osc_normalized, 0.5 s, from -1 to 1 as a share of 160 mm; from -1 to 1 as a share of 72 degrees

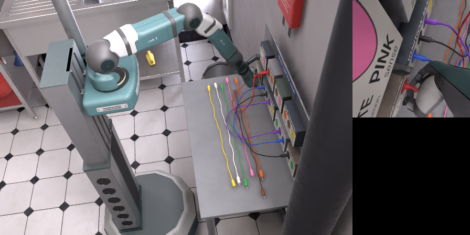R 677 263 108, 53 67 -52, 0 -61 -79, 0, tips 18 37 105, 18 57 107, 7 45 63. Camera 325 -976 1359, -4 64 -76, 99 -9 -13

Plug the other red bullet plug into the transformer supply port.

[-0.032, -0.013, -0.013, 0.000, 0.000, -0.001, 1.00, -0.024, -0.155, 0.108, -0.039, 0.154, 0.110, 0.000, 0.000, 0.000]
